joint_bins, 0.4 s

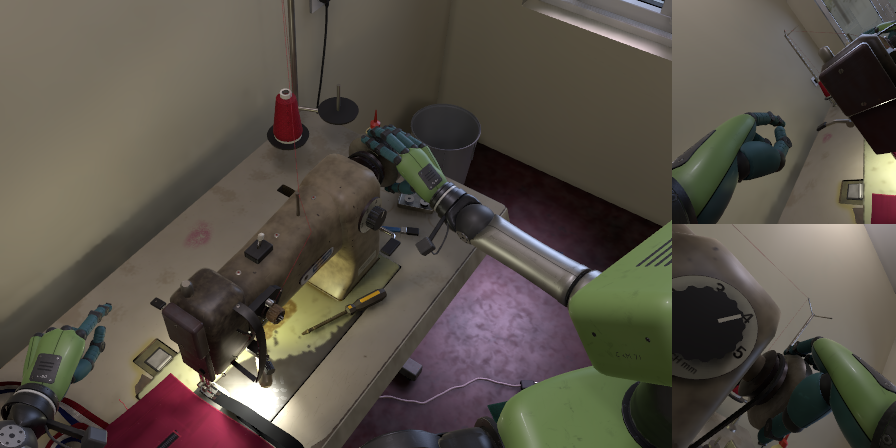R joints 48 0 -47 41 16 23 12, 777 76 950, 77 48 -43, 30 32 90, 96, tips 14 -12 123, 22 106 124, 4 109 124, -12 103 121, -28 101 104. L joints -11 40 45 85 101 -62 -64, 449 592 962, 59 -19 -79, -75 23 -62, 0, tips 33 -78 95, 29 -110 121, 6 -40 64, -10 -37 59, -22 -37 54. Camera -173 336 1908, 64 -12 -76, -18 -98 1

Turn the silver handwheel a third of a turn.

138 117 113 87 152 176 123 238 128 128 128 128 128 128 128 128 128 128 128 128 128 128 128 128 128 128 128 128 128 128 0 128 128 128 128 128 128 128 128 128 128 128 128 128 128 128
